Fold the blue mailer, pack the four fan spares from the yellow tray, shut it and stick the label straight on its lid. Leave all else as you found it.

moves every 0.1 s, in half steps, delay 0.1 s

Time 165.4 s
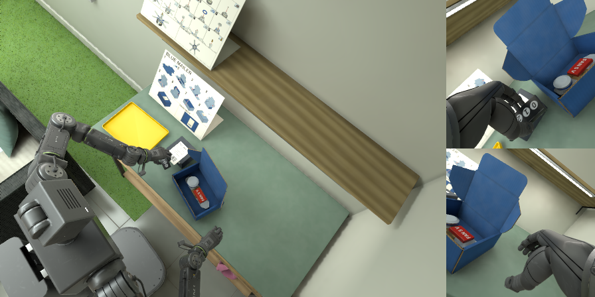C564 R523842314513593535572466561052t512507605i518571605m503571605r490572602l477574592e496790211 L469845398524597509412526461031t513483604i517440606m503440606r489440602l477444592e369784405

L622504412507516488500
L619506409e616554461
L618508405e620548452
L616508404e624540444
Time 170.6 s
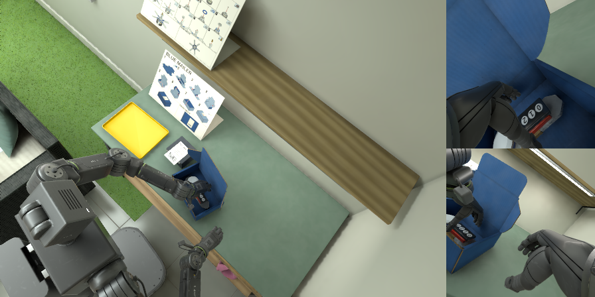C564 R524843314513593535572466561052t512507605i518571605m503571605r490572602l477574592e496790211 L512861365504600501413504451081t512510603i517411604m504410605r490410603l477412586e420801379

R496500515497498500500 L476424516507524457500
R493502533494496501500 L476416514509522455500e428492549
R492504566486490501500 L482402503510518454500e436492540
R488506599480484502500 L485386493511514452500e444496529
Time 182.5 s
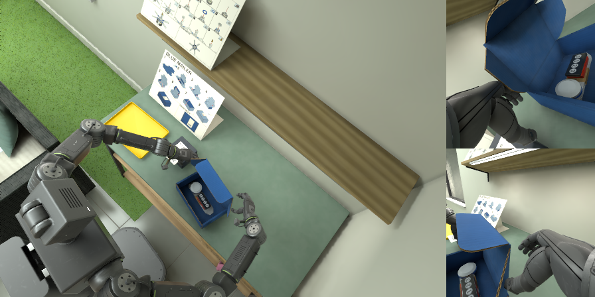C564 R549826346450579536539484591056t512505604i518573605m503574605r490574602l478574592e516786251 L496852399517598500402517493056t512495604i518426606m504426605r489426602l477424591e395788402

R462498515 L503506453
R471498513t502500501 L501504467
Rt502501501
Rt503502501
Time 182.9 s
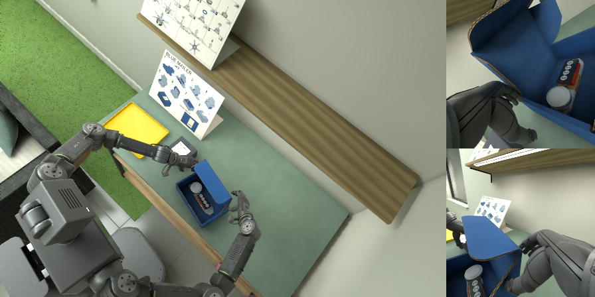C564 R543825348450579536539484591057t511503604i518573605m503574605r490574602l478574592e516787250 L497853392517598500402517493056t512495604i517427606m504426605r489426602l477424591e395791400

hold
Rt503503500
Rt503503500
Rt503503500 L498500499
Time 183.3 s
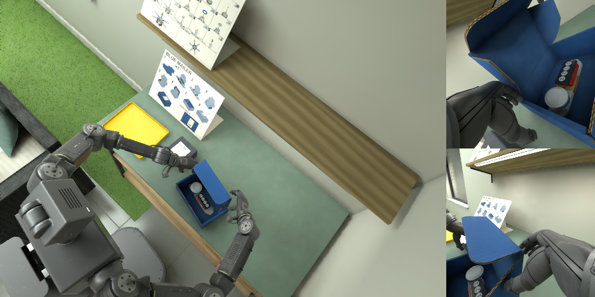C564 R543825348450579536539484591057t512504605i518573605m503574605r490574602l478574592e516787250 L497853391517598500402517493056t512495604i517427606m504426605r489426602l477424591e395792400

R494500498t503503500 L500504497
R493500499501502498500 L501510498500502500500i501500499
R490500500t503503500 L501514498
R490500502 L500516497503502500500
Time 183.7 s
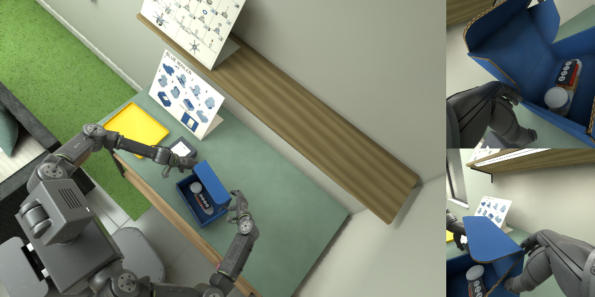C564 R542826348450579536539484591056t512505604i518573605m503574605r490574602l478574592e516787249 L497854391518598500402518493056t512495604i517427605m504426605r489426602l477424591e396792400

R490500502501500498500t504502500 L500516497i501498500
R486502501503500497500 L498514496504500501500
R479508493505500494500 L497514497509500502500
R473516488505500491500t503500500 L497514497513500503500i502498501
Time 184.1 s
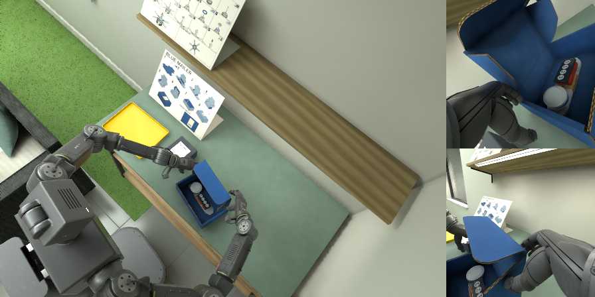C564 R541826349451579537539482590054t512506604i518573605m503574605r490574602l478574592e515788249 L498855391519598501402519494056t513495604i517427604m504426605r489426602l477424592e396793399

R470522483506500489500 L498514499515500504500
R473520483506500489500 L501514498515500504500
R482516487t502499501 L501516498511500506500
hold
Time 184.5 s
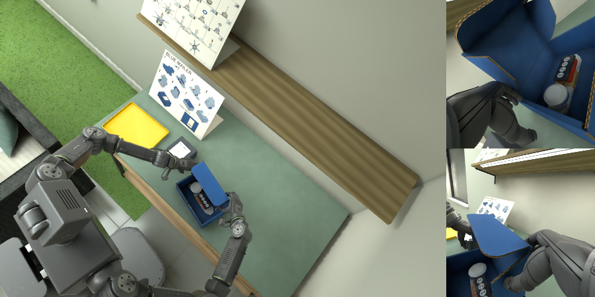C564 R537828346455580539538477590055t514506604i518574605m503574605r490574602l478574592e513789244 L497855391519598507402520495056t513495604i518426605m504426605r489426602l477424592e396795398

R496504499501500498500
Rt501500500i500498500 L500516500
Rt500498500l499501500 Li501499501
Rt499507500i500495500m500498500r500494500l499496500
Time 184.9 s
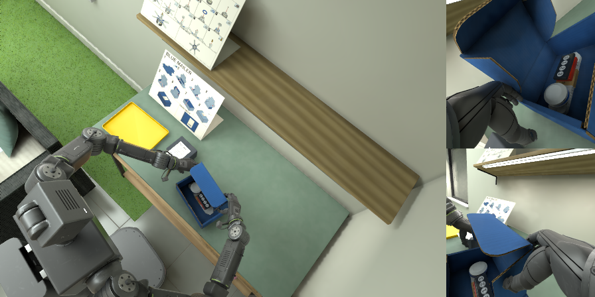C564 R536829346457581540537476589057t514505605i518575605m503574605r490574602l478574592e513790243 L497855391519598510402520496056t513495604i518426605m504426605r489426602l477424591e396795397

R493512496503500497500t500515499i500491500m500496500 L500516500499500504500
R483522489506500492500t501520498i500489500m500495499r500496500 L500516500496500505500
R474532484509500486500t501511499i500492500 L499518502
R470536480510500485500i500489500m500494500r500495500l500495500 L499518502495500503500
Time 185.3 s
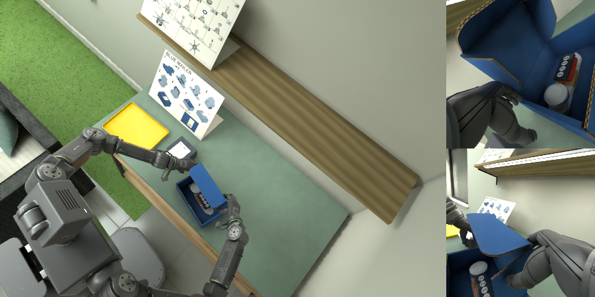C564 R535830345458581541537474589045t513514605i518573605m503570605r490569602l477570592e512791242 L497855391520597509402521496056t513495604i517427606m504426605r489426602l477424591e395795397

R471538481509500486500t500500499i500490500r500493500l500494500 L499518502493500502500
R477536486507500488500t500498500i500492500m500498501 L499518502490498500500
R482534490506500489500t500498500i499494500 L502520501488498498500i502499500
R485532490506500489500t500499500i499496500m500501500l500499500 L502520501487498497500i502499500
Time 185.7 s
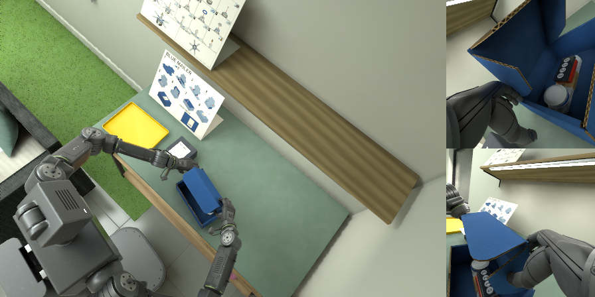C564 R531835342464581546535466587041t514514604i518570605m503565605r490563602l477565592e508794237 L497855391522597505403523495056t513495604i517426606m504426605r489426602l477424591e395795397

R485532490506500489500t500499500e485514487 L502520501487500497500
R486532491506500489500i500497500 L500520500486500498500
R486536491506500489500t500499500 L500522500484500497500
R488540493507500488500i500498500 L500522500484500494500
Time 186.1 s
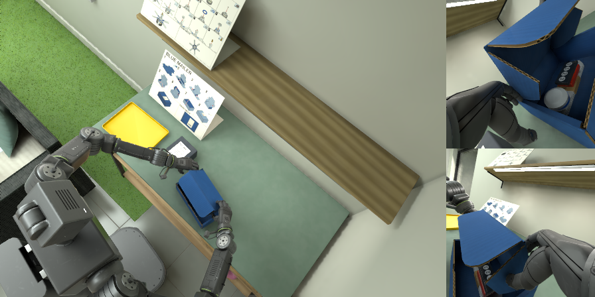C564 R528839341469582549533461586044t513511604i517569605m503566605r490562602l477564592e506796235 L497856391527596498404527493056t513495604i518426605m504426605r489426602l477424591e393795398

R488544495507500488500 L501522498482500493500
R488544495509500486500 L501522498482498493500
R493536496 L501518498485498496500i501501500
Li501502500
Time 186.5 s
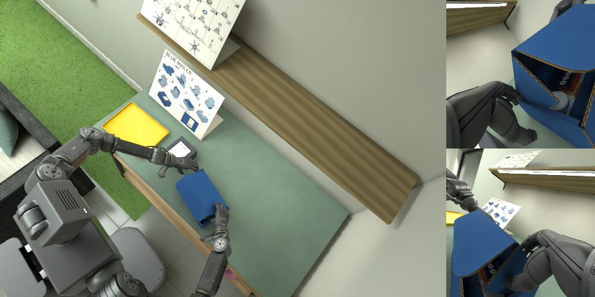C564 R527845340474581552530455584047t513509604i518569605m503567605r490562602l477564592e501801234 L497857391534594490406533490057t513495604i518424605m504426605r489426602l477424591e393795398

R498514499i500499500 Li501503500
hold
R502506501500500500500r499500500 Li500504501
R502506501 Li500505501
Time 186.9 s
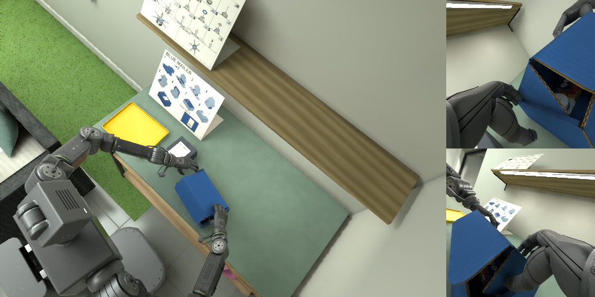C564 R526847339477581554529453583048t512508604i518569605m503568605r490563602l477564592e499803234 L497857391536592486407535488057t513495604i519424604m504426605r489426602l477424592e393795398

hold
Li500506501
Rt501502500 Li499506501
R498502499497500500500t500501500m500499500 L500514497i499507501
R499494492490500500500t500501500i500499500m500499500 L500516497i499507501
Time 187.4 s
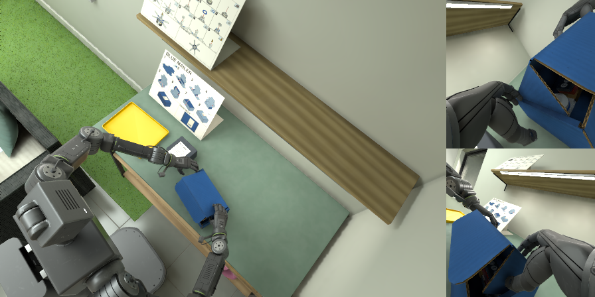C564 R526848339477581554529453583048t512508604i518569605m503568605r489564602l477564592e499803234 L497857391536592486407535488057t513495604i518424605m504426605r489426602l477424591e393795398

R498484480481500497500t500499500i500501500m500501500r500501500l500501500 L500518497
R494470466470502493500t501498500i500501500m500501500r500501500l500502500 Li499507501
R486460457465508492500t501498500i500502500m500502500r500502500l500503500 Li499508501
R478458461468514489500t501497500i500502500m500503500r500503500l500503500 L498518499
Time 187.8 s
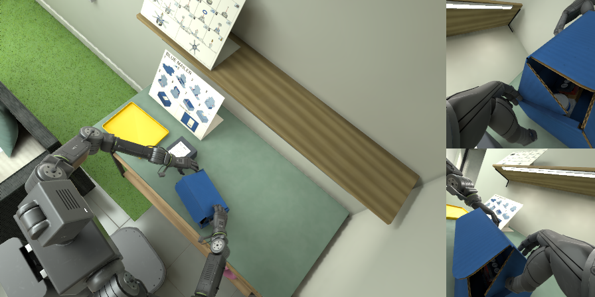C564 R526846337478585547528459587051t512507604i518571605m503569605r489565602l477565592e503797231 L498857391537592486407535488057t513495604i518424605m504426605r489426602l477424591e393795398

R472460471473522488500t500496500i500505500m500506500r500509500l500509500 Li499509501
R466462482476526485500i500504500r500510500l500509500
R463462485474532481500i500503500 Li499510500
R460466508478532482500r501503500l500503499
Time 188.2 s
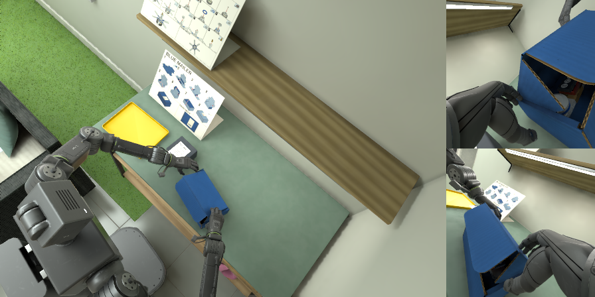C564 R521840331487593533533472590060t512503604i518576605m503575605r489573602l477574592e507788224 L498857391537592486407535488057t513495604i518424606m504426605r489426602l477424591e393795398

R451474540484528484500 Li499511500
R444484573492522488500t500501500
R439490592495518491500i500499500
R442494592495514493500 Li499512500
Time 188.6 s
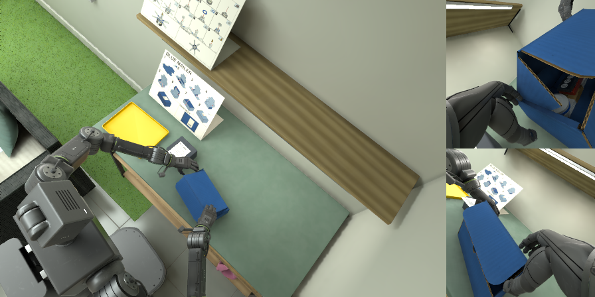C564 R514836334500597525545478587062t512502604i518578605m503576605r490576602l477575592e502797228 L498857391537592486407535488057t513495604i518425605m504426605r489426602l477424592e393795398

R448496579497510495500i500498500
R464496556
R479498532500504497500 Li499512500
Li499513500
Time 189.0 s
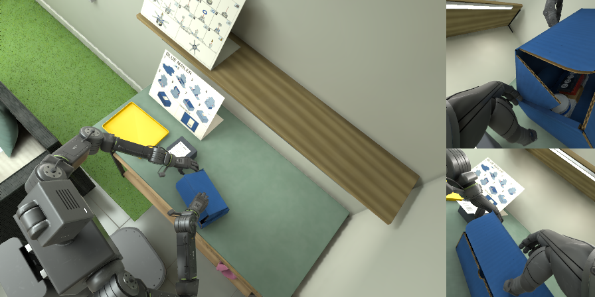C564 R506835347505597523550478584060t512503604i518576605m503576605r490576602l477575592e497807243 L498857391537592486407535488057t513495604i518425605m504426605r489426602l477424591e393795398

hold
hold
Li498514500
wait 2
R502504501i500499500
Ri500499501 Li499515500
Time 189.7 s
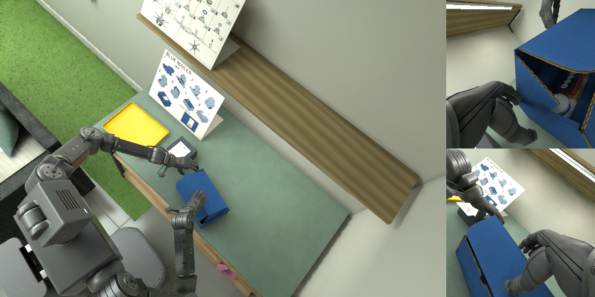C564 R505835349506597523551478583060t512503604i518576605m503576605r490576602l477575592e496809245 L498857391537592486407535488057t513495604i517425605m504426605r489426602l477424591e393795398

hold
hold
Ri500498500 Li499516500
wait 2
R515502510500500500500 Li499516500
R526506519503502497500
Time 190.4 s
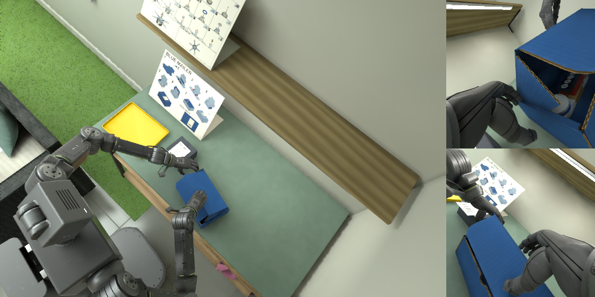C564 R505835349506597523551478583060t512503604i518576606m503576605r490576602l477575592e496809245 L498857391537592486407535488057t513495604i518425605m504426605r489426602l477424591e393795398

R533518522506502489500
R530532520511502483500 Li499517499
R519544511513500482500i500501500
R509552505510500485500t500501501
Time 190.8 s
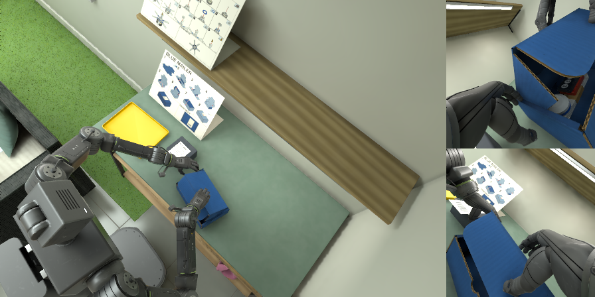C564 R509837352510596525550473582060t512502604i518574606m503576605r490576602l477575592e496809247 L498857391537592486407536488057t513495604i518426605m504426605r489426602l477424591e393795398

R500554500506500489500
R494552498t500502501
R493548496
R491542495t500507500i500497500m500498500r500496500l500498500 Li499517499
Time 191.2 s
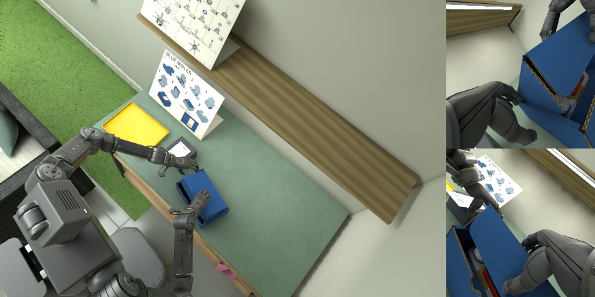C564 R510844353516594529548466581063t513501605i517577606m503576605r490576602l477575592e491812246 L498857391537592486407536488056t513495604i517426605m504426605r489426602l477424591e393795398

R486530491t500509500r500495500l500497500
R480518486i500496500
R471506481t499506500i500496501m500497500l499501499
R468498479t499503500m500497500
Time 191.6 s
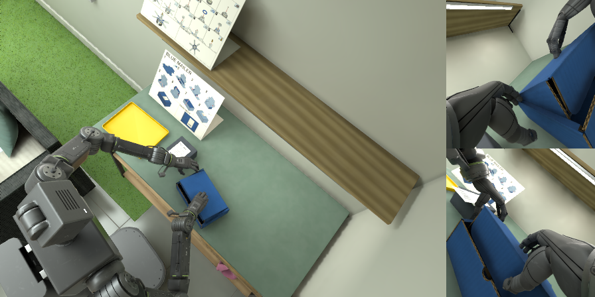C564 R508849352517594530548465581059t514505605i517578605m503577605r490571602l478570593e488814244 L498857391537592486407536488056t513495604i517426605m504426605r489426602l477424591e393795398

R473496483 Li499517499
Rt500503500
R491500495t500495500i501497500m501499500r500505500l500506498
Rt500495500
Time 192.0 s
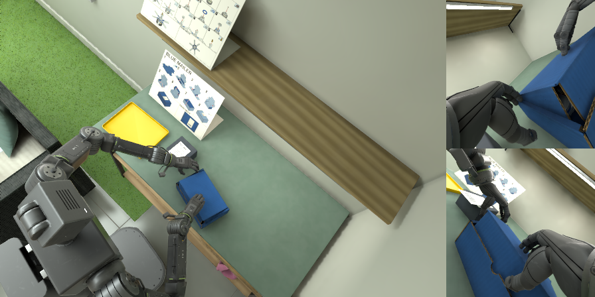C564 R504848349517594530548465581056t513508605i517578606m503576605r490571602l478570593e486815242 L498857391537592486407536488056t513495604i517426605m504426605r489426602l477424591e393795398

Rl499506498
Ri500496500l499506498
R498510499 L492512501502500507500t500495500i500510500m500505500r500505500l500505500
R497526500i500495500m500498500l499504499 L486500504506500502500i500506500
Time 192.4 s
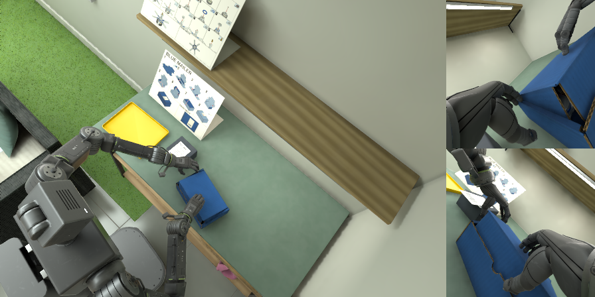C564 R504848349517594530548466581061t513503605i517578605m503577605r490576602l478574592e486815241 L498857391537592486407536488056t513495604i517426605m504426605r489426602l477425592e393795398

R497540500 L480482509511500496500i500506500m500505500
R497546500i501496500 L471464513516500490500i499506500r500502500l500501500
R497544497i500497500 L458454504517502480500i500505500
R497538497e492504504 L442458486517502470500t500494500i500501500m500501500
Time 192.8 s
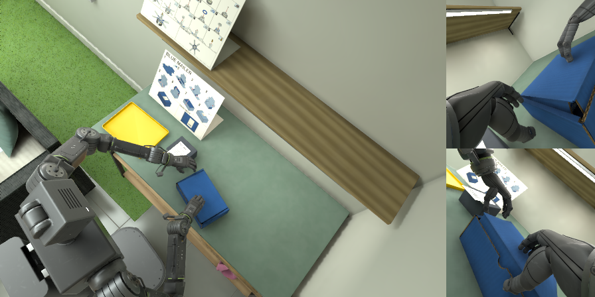C564 R504854349517594530548466581058t513503605i518573605m503575605r490576602l477577591e485816242 L495854392540591491408539491046t513490604i518431605m504432605r489431602l477430592e388797397

R498518496i500499500e500500503 L429468470515502460500t500499500i500501500m499500500
R498486499i500501500e513494500 L418474461514500455500m500499500
R505456497496498502500i500502500 L415478458514500452500m500499500
R516432493492496504500i500503500 L412480456514500452500
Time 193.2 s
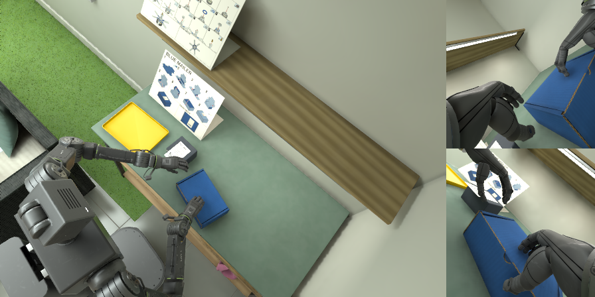C564 R504856349517594530548466581058t513503605i518573605m503575605r490576602l477577591e484816242 L485849388557582498418557495044t513488604i518432605m503432605r489431602l477430592e372804390

R534428484484490510500 L412482458516500453500
R553440477474484515500m500501500 L413486461516498453500
R568452471466480519500 L420494480513490456500
R576460467462478521500 L434506510508476465500
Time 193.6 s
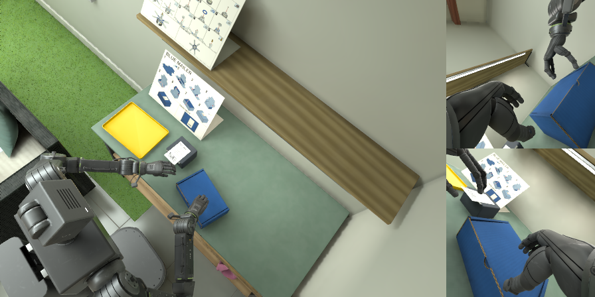C564 R509846347510597521545476586059t513503605i518576605m503575605r490576602l477577591e494810241 L473845382576565504435576501045t512489604i518432605m503431605r489431602l477430592e356811375

R579462464461478522500 L448518540505464475500
R576464464462478523500 L460528563500456484500
R568468468467480522500 L467532574498452490500
R554472475473484517500 L472534578496452492500
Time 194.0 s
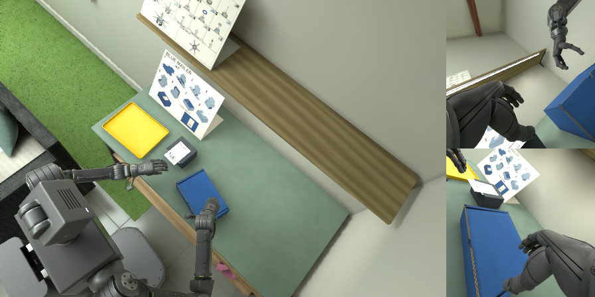C564 R521841341498600501536500593060t513503605i518576605m503576605r490576602l477577591e508798243 L465847389582554519447584492045t512489604i518432605m503431605r489431602l477430592e351816360

R537480484483488512500 L475530570497456495500
L481524557498464496500
R507494495 L487518538497474497500
L491510521
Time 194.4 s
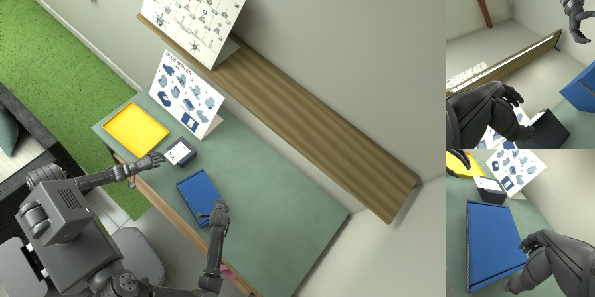C564 R527838338491599491529511595060t513503605i518576605m503576605r490576602l477577591e512792246 L462852400578552536453586479045t512489604i518432605m503431605r489431602l477430592e355820350

hold
hold
hold
hold
hold
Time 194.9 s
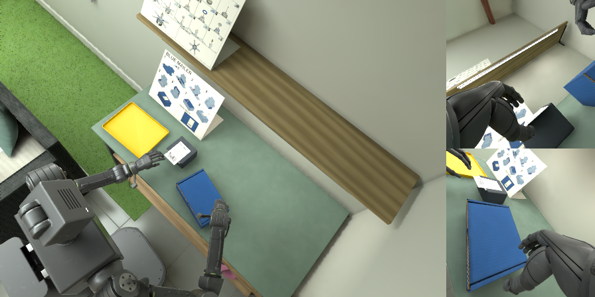C564 R527838338491599491529512595060t513503605i518576605m503576605r490576602l477577591e513791246 L461852402576552539454586476045t512489604i518432605m503431605r489431602l477430592e357821347

hold
hold
R497498497
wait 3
L512508505503500497500t500497500i500503500m500503500r500503500l500502500
L522514511504498495500t500495500i500505500m500505500r500505500l500504500
L534520515504498495500i500505500r500505500l500504500
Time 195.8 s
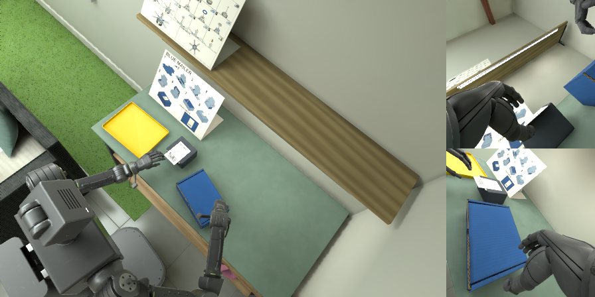C564 R527838337491599491529511595060t513503605i518576605m503576605r490576602l477577591e513791246 L462853402576551539455586477042t513488604i518433605m503433605r489433602l477431592e357821347

L539520519502498494500t500496500i500505500m500505500r500505500l500504500
L539516519t500496500i500505500m500505500r500505500l500504500
L537512518501500496500i500505500m500505500r500505500l500504500
L534506518503500497500t500497500i500505500m500505500r500505500l500504500
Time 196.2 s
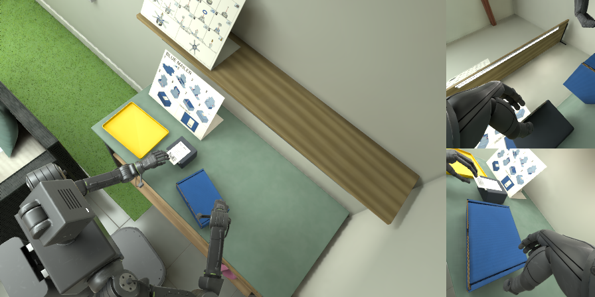C564 R527838338491599491529511595060t513503605i518576605m503576605r490576602l477577591e513791246 L468856405578548541457588478030t513482604i518440605m503439605r489439602l477436592e365823350

L531504516t500496500i500505500m500505500r500505500l500504500
L522502511i500505500m500505500r500505500l500504500
Lt500496500i500505500m500505500r500505500l500505500
Lt500496500i500505500m500505500r500505500l500505500
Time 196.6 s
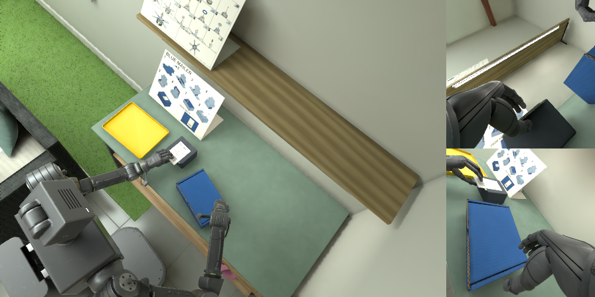C564 R527838338491599491529511595060t513503605i518576605m503576605r490576602l477577591e513791245 L473857408578547541458588479020t513479604i518446605m503445605r489446602l477441592e371824352

L500498500t500496500i500505500m500505500r500505500l500505500
Lt500496500i500505500m500505500r500505500l500505500
R497498500 Lt500496500i500506500m500505500r500505500l500505500
Lt500496500i500506500m500505500r500505500l500505500
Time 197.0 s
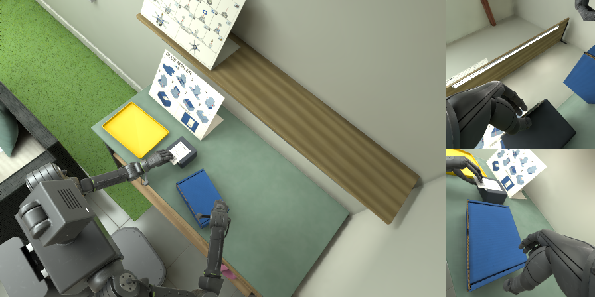C564 R527838337491599491529511595060t513503605i518576605m503576605r490576602l477577591e513791245 L473857408578547541458588479010t513474604i518452606m503452605r489452602l477448592e372824352

Lt500496500i500505500m500505500r500505500l500505500
Lt500495500m500504500l500505500
Lt500495500i500501499m500503500l500505500
Lt500497499i500504499m500501499r500504500l500506500
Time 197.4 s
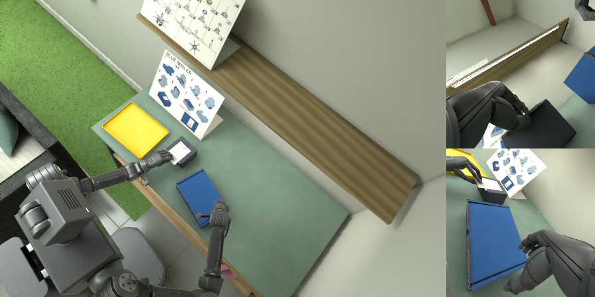C564 R527838338491599491529511595060t513503605i518576605m503576605r490576602l477577591e513791246 L473857408578547541458588479002t513470605i518456606m503456606r489457602l477454592e372824352

Lt500493497i500506498m500503498r500505500l500505500
Lt501489495i499508497m500504497r500504499
Lt501488496
Rt500504500i500493500m500494500r500495500l500495501 L496496499500500497500i499508497r501504498
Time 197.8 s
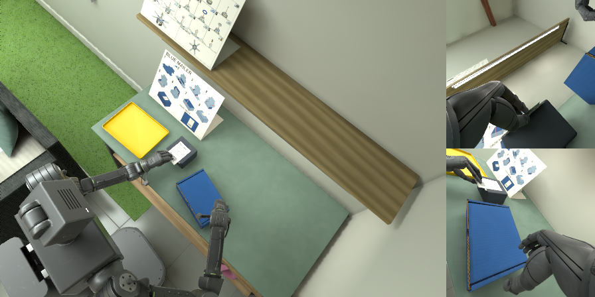C564 R527838338491599491529511595060t513503605i518576605m503576605r490576602l477577591e513791246 L473857408578547541458588479000t513469604i518457606m503457605r489459603l477459592e372824353

Rt500510500i500488500m500489500r500489500l500489501 L493488496501500496500
Rt500511500i500487500m500488500r500489500l500487500 L487476494504500493500
Rt500510500i500488500m500488500r500488500l500489500 L482462490504500493500i499509496m501503499
Rt500510500i500495500m500490500r500489500 L475448487505500491500
